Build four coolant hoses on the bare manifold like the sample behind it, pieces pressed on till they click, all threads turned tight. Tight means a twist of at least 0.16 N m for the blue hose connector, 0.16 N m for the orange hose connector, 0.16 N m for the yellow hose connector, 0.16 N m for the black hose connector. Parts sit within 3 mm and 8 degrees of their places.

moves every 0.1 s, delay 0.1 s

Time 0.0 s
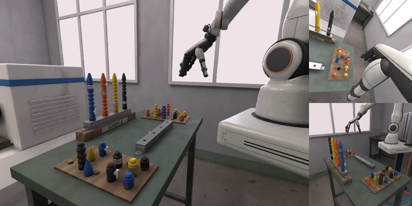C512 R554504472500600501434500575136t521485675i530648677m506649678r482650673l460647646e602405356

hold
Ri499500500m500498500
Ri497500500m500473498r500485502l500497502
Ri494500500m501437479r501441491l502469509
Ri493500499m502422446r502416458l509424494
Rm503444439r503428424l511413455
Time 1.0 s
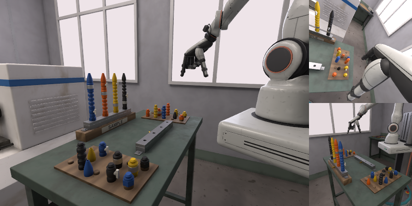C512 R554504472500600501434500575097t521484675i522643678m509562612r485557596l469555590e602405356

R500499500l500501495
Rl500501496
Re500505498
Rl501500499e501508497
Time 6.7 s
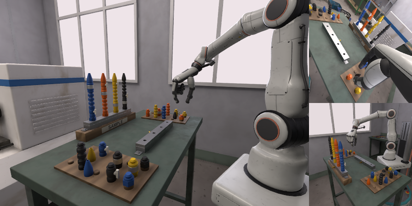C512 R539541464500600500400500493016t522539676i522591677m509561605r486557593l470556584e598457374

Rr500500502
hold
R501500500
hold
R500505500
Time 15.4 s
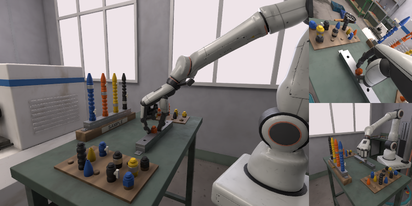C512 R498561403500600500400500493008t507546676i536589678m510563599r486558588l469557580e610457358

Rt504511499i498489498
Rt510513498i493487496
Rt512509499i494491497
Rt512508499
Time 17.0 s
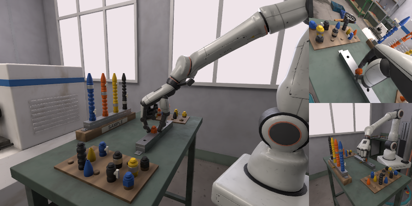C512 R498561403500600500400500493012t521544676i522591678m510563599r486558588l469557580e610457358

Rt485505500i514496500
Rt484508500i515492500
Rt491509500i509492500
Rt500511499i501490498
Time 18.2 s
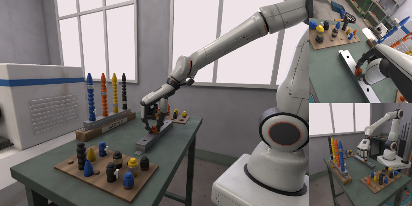C512 R498561403500600500400500493003t510549676i533584677m510563599r486558588l469557580e610457358

Rt514512496i494489496
Ri495488496
Rt511515495
Rt504500499i498502500
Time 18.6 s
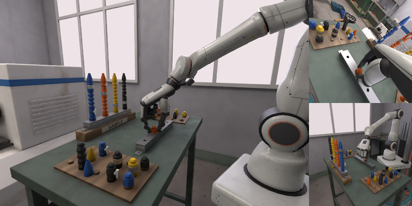C512 R498561404500600500400500493008t517546677i524587678m510563599r486558588l469557580e610457358

Rt502497499i499505500
Rt500497500i501505500
Rt494499500i506502500
Rt487503500i512497500
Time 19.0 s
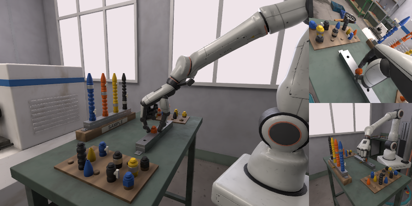C512 R498561403500600500400500493013t521543676i522592677m510563599r486558588l469557580e610457358

Rt483507500i515493500
Rt487509500i512491500
Rt496510500i505491499
Rt505512499i497489498
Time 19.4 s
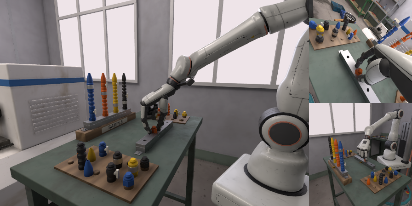C512 R498561403500600500400500493003t503550676i539585678m510563599r486558588l469557580e610457358

Rt511513498i494487496
Rt512509499i494491497
Rt512508499i495492497
hold
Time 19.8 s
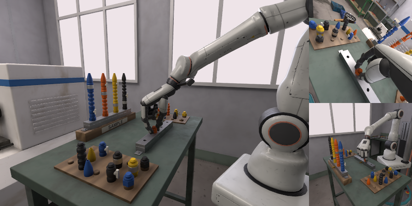C512 R498561403500600500400500493000t506553676i536581677m510563599r486558588l469557580e610457358

Rt513509497i495492496
Rt514509497i494492496
Rt515510496i493491496
Rt515511496i493490496
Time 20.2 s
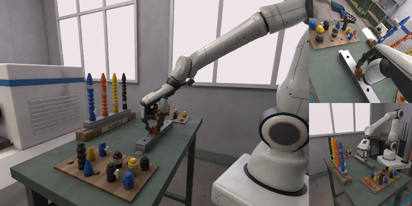C512 R498561403500600500400500493003t510549676i532585678m510563599r486558588l469557580e610457358

Rt514513496i494489496
Ri495488496
Rt506500499i496501499
Rt503498499i498504500
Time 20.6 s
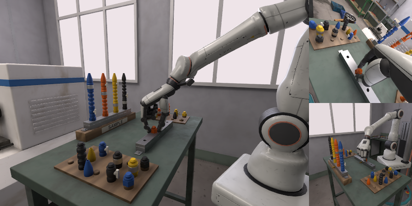C512 R498561404500600500400500493009t519545677i523588678m510563599r486558588l469557580e610457358

Rt502497499i500504500
Rt497498500i504503500
Rt490501500i510500500
Rt484506500i515495500
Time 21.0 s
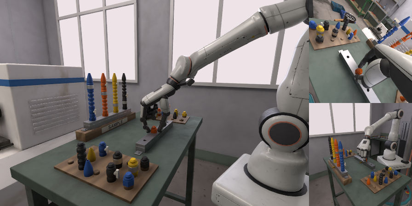C512 R498561403500600500400500493014t519542676i524592677m510563599r486558588l469557580e610457358

Rt484509500i514492500
Rt492510499i508491499
Rt502511499i499490498
Rt509513499i494487497
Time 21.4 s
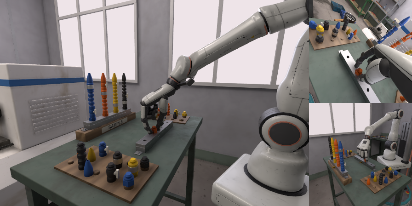C512 R498561403500600500400500493000t503552676i540583677m510563599r486558588l469557580e610457358

Rt511512499i494488497
Rt511508499i495492497
Rt512507499
Rt513508498i494493496
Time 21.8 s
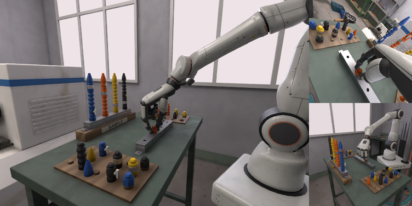C512 R498561403500600500400500493000t506553676i536581677m510563599r486558588l469557580e610457358

Rt514508497i494492496
Rt514509496i493491496
Rt514511496i493490496
Rt514512496i494489496
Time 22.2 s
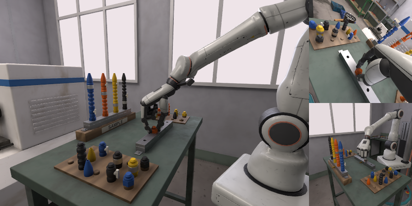C512 R498561404500600500400500493005t512548676i530586677m510563599r486558588l469557580e610457358

Ri495488496
Rt511515495
Rt504499500i498503500
Rt502497500i499505500
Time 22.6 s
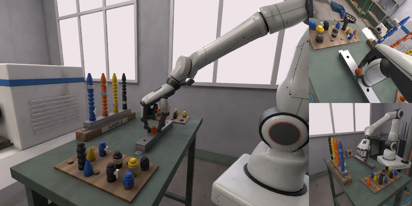C512 R498561404500600500400500493009t520545676i522588677m510563599r486558588l469557580e610457358

Rt499497500i502504500
R501500500t493499500i508501500
Rt486504500i514497500
Rt483508500i515493500
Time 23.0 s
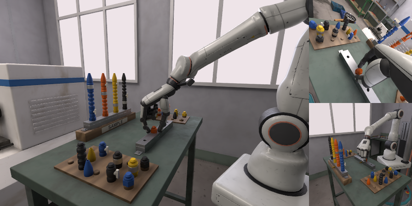C512 R498561403500600500400500493014t519542677i525592677m510563599r486558588l469557580e610457358

Rt488509499i510492499
Rt497511499i502491499
Rt507513498i496488497
Rt511513498i494487497
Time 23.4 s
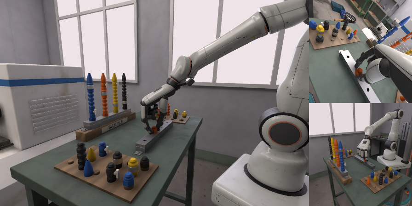C512 R498561403500600500400500493000t503551676i539583677m510563599r486558588l469557580e610457358

Rt512508499i495491497
Ri495492497
Rt512507499i494492497
Rt513508497i494492496
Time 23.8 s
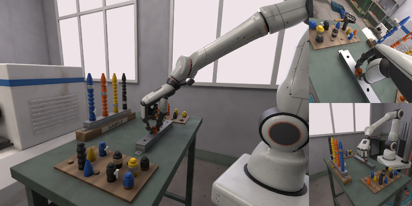C512 R498561403500600500400500493000t506553676i536582677m510563599r486558588l469557580e610457358

Rt514509497i493491496
Rt515510496i494491495
Rt515512496i494489496
Ri495488496
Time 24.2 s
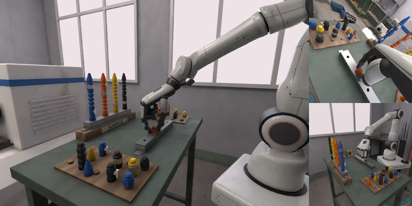C512 R498561403500600500400500493006t513548676i528587677m510563599r486558588l469557580e610457358

Rt512514496
Rt505500500i497501500
Rt503497499i499504499
Rt501496499
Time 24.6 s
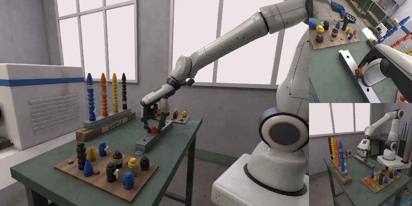C512 R498561404500600500400500493010t520545677i522589678m510563599r486558588l469557580e610457358

Rt496498500i505502500
Rt488502500i511498500
Rt483507500i515494500
Rt485509500i513492500
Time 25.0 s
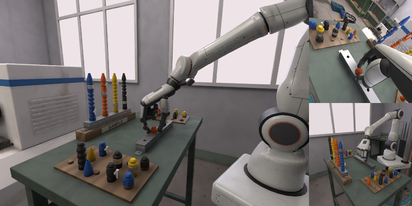C512 R498561403500600500400500493013t516543676i528592677m510563599r486558588l469557580e610457358

Rt494510500i506491500
Rt504512499i498489498
Rt511513498i494487497
Rt512508499i494491497
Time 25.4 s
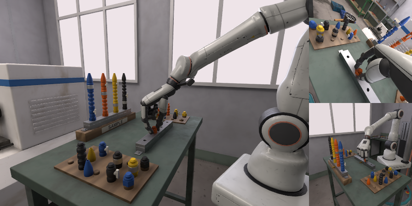C512 R498561403500600501400500493000t504554676i538581677m510563599r486558588l469557580e610457358

hold
Rt512508499i495492497
Rt513508498i495492497
Rt514509497i494492496
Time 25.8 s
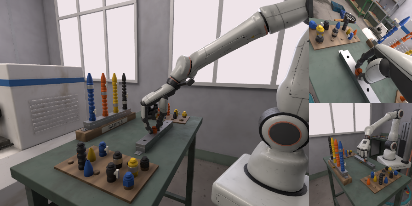C512 R498561403500600500400500493000t507552677i536582678m510563599r486558588l469557580e610457358

Rt514510496i493491495
Rt514511496i493490495
Rt514512496i494489496
Rt513513496i495488496
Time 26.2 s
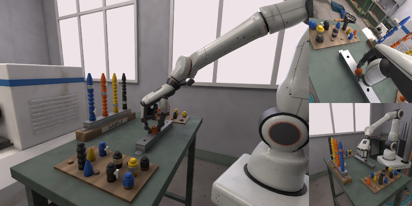C512 R498561403500600500400500493006t513547676i527587677m510563599r486558588l469557580e610457358

Rt507500500i496500500
Rt504498499i498503500
Rt502497499i500504500
Rt498498499i503503499
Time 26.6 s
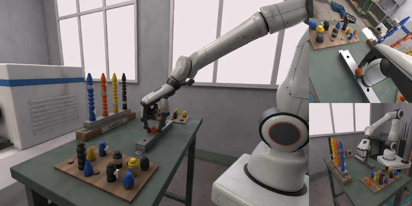C512 R498561403500600500400500493011t521544676i522590678m510563599r486558588l469557580e610457358

Rt491500500i509500500
Rt485504500i514496500
Rt484508500i515492500
Rt490509500i509491500
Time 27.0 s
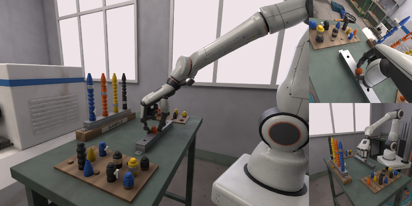C512 R498561403500600500400500493010t510545676i534590677m510563599r486558588l469557580e610457358

Rt499511500i501490499
Rt508513499i495488497
Rt511513498i493487496
Rt512508499i495492497
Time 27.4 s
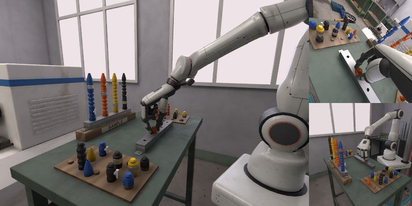C512 R498561403500600501400500493000t505554676i538580677m510563599r486558588l469557580e610457358

Ri495492497
Rt512508498i494492496
Rt513508497i493492496
Rt514509497i493491496
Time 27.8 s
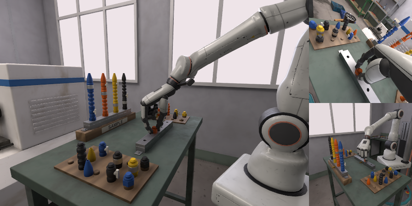C512 R498561403500600500400500493000t508551676i534583677m510563599r486558588l469557580e610457358

Rt514510496i493490496
Rt514512496i494489496
Rt513513496i495488496
Rt511515496
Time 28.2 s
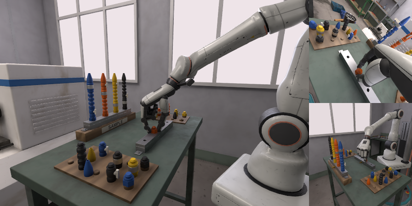C512 R498561403500600500400500493008t516546676i525587678m510563599r486558588l469557580e610457358

Rt505500499i498502499
Rt503497499i499505499
Rt500497499i500504499
Rt494498500i506502500
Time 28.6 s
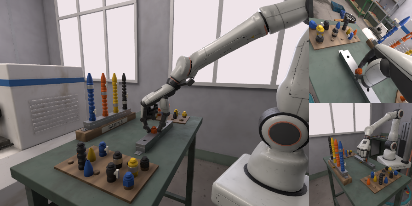C512 R498561403500600500400500493011t521544676i522590677m510563599r486558588l469557580e610457358

Rt487502500i513497500
Rt483507500i515493500
Rt487510500i512491500
Rt496510500i504491500
